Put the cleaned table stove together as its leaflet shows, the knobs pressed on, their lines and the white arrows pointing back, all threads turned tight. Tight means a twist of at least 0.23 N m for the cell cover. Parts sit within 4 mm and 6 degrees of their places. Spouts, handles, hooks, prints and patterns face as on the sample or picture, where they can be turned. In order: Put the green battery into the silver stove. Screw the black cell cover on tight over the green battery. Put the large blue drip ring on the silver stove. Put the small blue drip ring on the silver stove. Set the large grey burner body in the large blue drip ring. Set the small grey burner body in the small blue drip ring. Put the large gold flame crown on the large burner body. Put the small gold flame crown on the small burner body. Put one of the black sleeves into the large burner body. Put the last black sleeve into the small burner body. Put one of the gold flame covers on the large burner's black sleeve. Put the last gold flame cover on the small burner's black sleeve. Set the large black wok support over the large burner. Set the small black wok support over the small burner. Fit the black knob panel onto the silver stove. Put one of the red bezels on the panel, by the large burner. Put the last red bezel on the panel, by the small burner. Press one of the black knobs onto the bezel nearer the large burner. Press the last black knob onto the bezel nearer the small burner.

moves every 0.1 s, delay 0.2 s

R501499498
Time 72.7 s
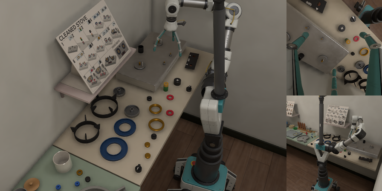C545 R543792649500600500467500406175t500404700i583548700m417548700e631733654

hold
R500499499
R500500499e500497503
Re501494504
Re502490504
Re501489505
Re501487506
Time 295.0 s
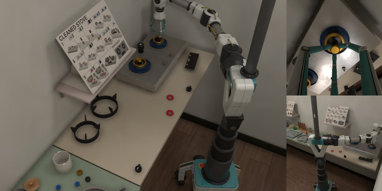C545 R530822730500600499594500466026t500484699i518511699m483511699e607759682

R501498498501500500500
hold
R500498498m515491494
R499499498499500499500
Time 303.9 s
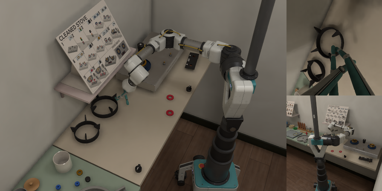C545 R462831579452584525574554461045t500571680i495505709m505493708e541767638

Rt500460505i517504459m483514465
Rt500466510i506504477m492510484
Rt500488502i503501492m495505495
Rm497502494
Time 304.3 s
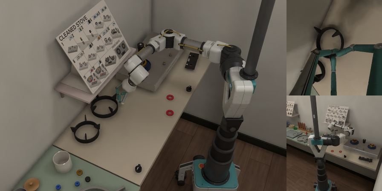C545 R462831579452584525574554461008t500506699i511508650m490505653e540767638

R501500499
R499506500
R497514501
R493523503e501508501
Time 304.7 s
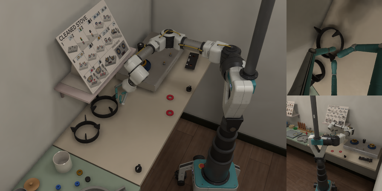C545 R462831579452584525574554461008t500500700i514508646m486508646e540767638

R491530504
R491534505
R493534504
R496528503
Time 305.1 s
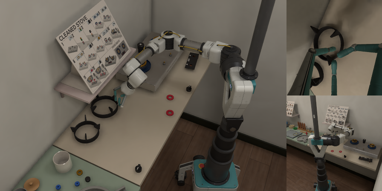C545 R459839580452584525574554461008t500500700i514508646m486508646e540769638

R498522501
R500518500
R501515499
R505510499
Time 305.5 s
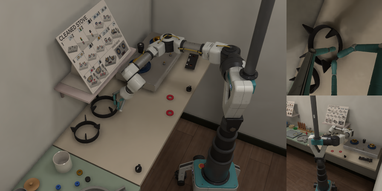C545 R458848581452584525574554461008t500500700i514508646m486508646e540774637

R508504499
R514500499
R519499498
R526499498
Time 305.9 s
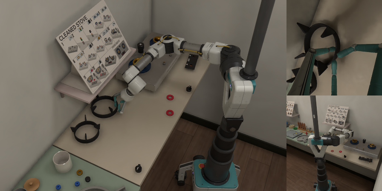C545 R459852581452584525574554461008t500500700i514508646m486508646e541776637

R533499498t500503499
R539498498
R542498498t500504498
R543499498t500504498
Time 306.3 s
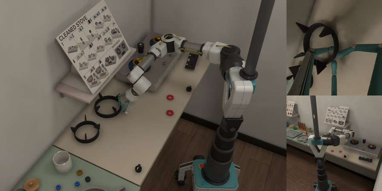C545 R467852581452584525574555461010t500497701i514508646m486508646e543776640

R543499498t500504498e509498512
R543499498t500504499
R544498498
R544499498
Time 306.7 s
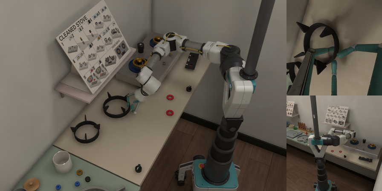C545 R480852581451584525574555461008t500499700i514508646m486508646e546776645

R544499498
R544499498
R544499497
R544499497
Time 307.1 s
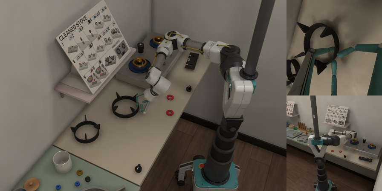C545 R494852581451584525574555461008t500500700i514508646m486508646e549777648

R543499497e505502505
R543499498e504501504
R542499498
R539499498
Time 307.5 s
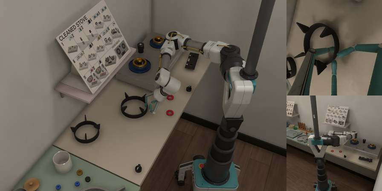C545 R508852580451584525574555461008t500500700i514508646m486508646e550778650

R534499498
R527499498e501500501
R519497498e499494500
R510489499e497484500
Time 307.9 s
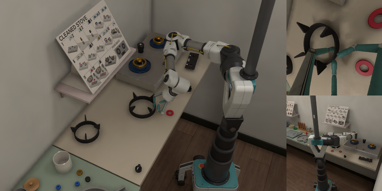C545 R520852580452584525574555461008t500500700i514508646m486508646e551779650

R503479499e497477501
R500463499t500502499e496461501
R499452499t500501499e497450501
R500452499t500498500e499446502
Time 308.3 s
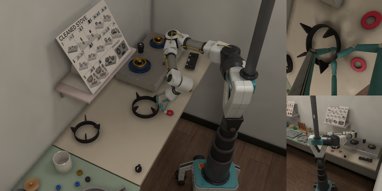C545 R523848580452584525574554461010t500502699i514508646m486508646e549776649

R501460499t500497501e502458503
R501474499
R501486499
hold
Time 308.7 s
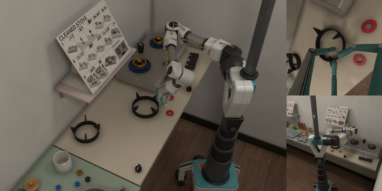C545 R523834580452584525574555461008t500501699i514508646m486508646e548760649

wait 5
R501500499
hold
hold
hold
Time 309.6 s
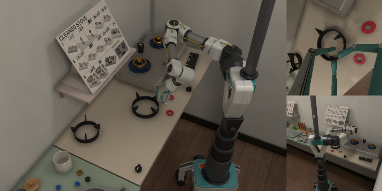C545 R523832580452584525574554461008t500500699i514508646m486508646e548757649

Rt500499500i500500501m500500501
Rt500486504i505503515m495503515
Rt500455509i525514541m475514541
Rt500432505i551530549m449530549
Rt500429495i559534531m441534531
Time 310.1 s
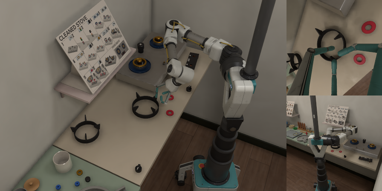C545 R523832580452584525574554461022t500489703i518510658m482510658e548757649

Rt500453491
Rt500478494i516509500m484509500
hold
hold
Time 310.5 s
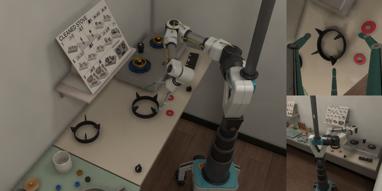C545 R523832580452584525574554461175t500407700i582547699m418547699e548757649

R501491499
R500483499500499499500e506482506
R496477500500497495500
R490475500499494490500e518473516
R482478501497491485500e523481521
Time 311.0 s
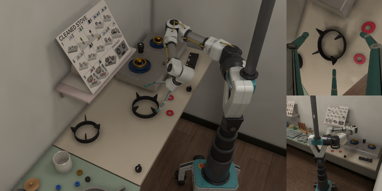C545 R523830580452584525575554461175t500404700i584548699m416548699e548756649

R476484501495489482500
R472492501494488481500
R470497501494488480500
R469502502493488480500
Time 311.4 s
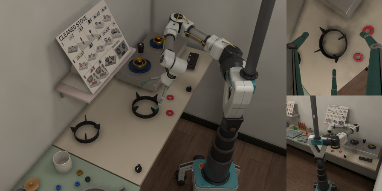C545 R519824581463591520585542467175t500404700i584548699m416548699e553749654

R470505502492488481500
R473511502492488482500
R478516502492489484500e497523500
R485520500494492488500
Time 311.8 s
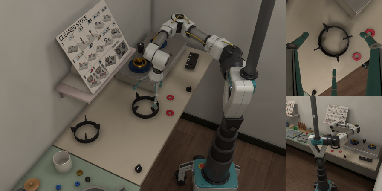C545 R510825581483598509596519477175t500404700i584548699m416548699e555752656

R492521500496495492500
R498515499
hold
hold
